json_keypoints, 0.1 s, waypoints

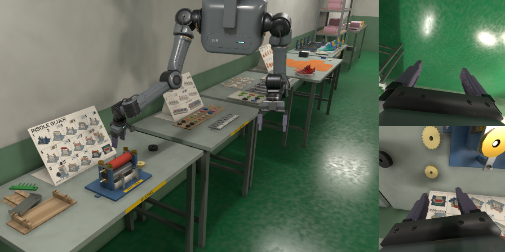R 402 -498 134, -20 -20 -96, 98 -8 -19, 66. L 417 279 328, 34 8 -94, 2 100 9, 94. Base. Camera 1863 321 908, -89 -26 -38, -29 96 2
{"right": {"points": [425.6, -473.4, 249.2, 359.4, -494.2, 142.2, 444.1, -501.2, 126.1]}, "left": {"points": [375.8, 269.3, 439.8, 418.0, 336.0, 332.9, 416.0, 222.5, 322.1]}, "base": [0.0, 0.0, 0.000]}

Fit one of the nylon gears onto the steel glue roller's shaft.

{"right": {"points": [414.5, -462.7, 226.5, 353.5, -518.5, 129.4, 415.5, -466.5, 99.0]}, "left": {"points": [375.7, 269.2, 440.0, 418.0, 335.9, 333.2, 416.0, 222.5, 322.4]}, "base": [-0.5, -0.3, 0.000]}
